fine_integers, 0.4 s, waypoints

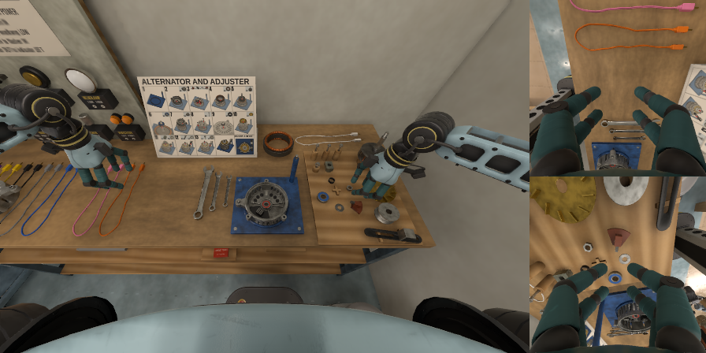R 416 -286 114, 3 17 -98, -98 22 1, 25, tips 19 -21 131, 19 21 131, -19 21 131, -19 -21 131. L 425 416 158, 0 0 -100, 100 1 0, 44, tips 19 30 131, 19 -30 131, -19 -30 131, -19 30 131. Base. Head 0 54. Camera 125 0 577, 58 0 -81, 0 -100 0
41650,-28611,11413,-18795,23431,1714,2541,1855,-2106,13146,1857,2056,13127,-1857,2092,13127,-1857,-2085,13117,42467,41561,15846,22108,22303,-4,4359,1899,2969,13145,1857,-3010,13102,-1857,-2989,13127,-1857,2979,13082,0,0,0,15,9498

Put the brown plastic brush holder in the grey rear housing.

41559,-29768,2902,-16637,24873,1477,2528,1855,-2101,13149,1857,2090,13136,-1857,2119,13134,-1857,-2114,13125,42495,41577,15821,22110,22304,-7,4355,1900,2972,13142,1857,-2990,13094,-1857,-3019,13119,-1857,2988,13075,-9,-7,-1,-1,9497
